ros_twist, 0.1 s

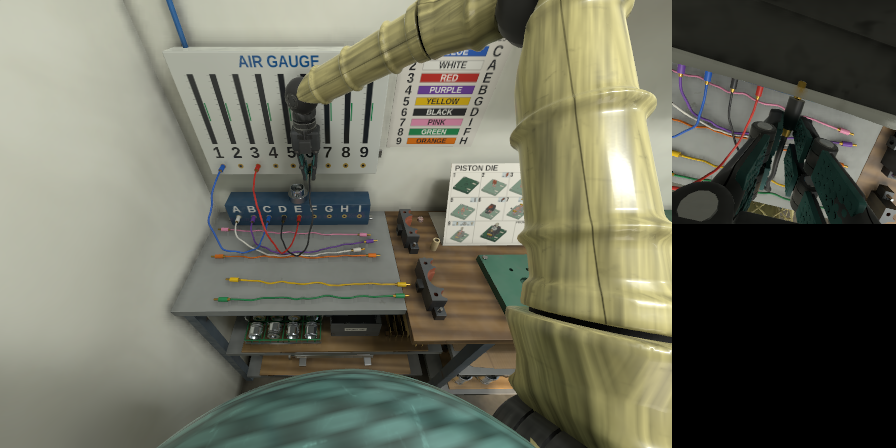R 818 -64 1134, 6 -1 -100, -19 -98 0, 13. Base. Camera 130 -16 1563, 70 -14 -70, -19 -98 0

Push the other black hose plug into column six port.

twist: {linear: {x: 0.021, y: 0.001, z: 0.001}, angular: {x: -0.02, y: -0.11, z: 0.01}}
gripper: {position: 0.000}
cmd_vel: {linear: {x: 0.000, y: 0.000}, angular: {z: 0.00}}
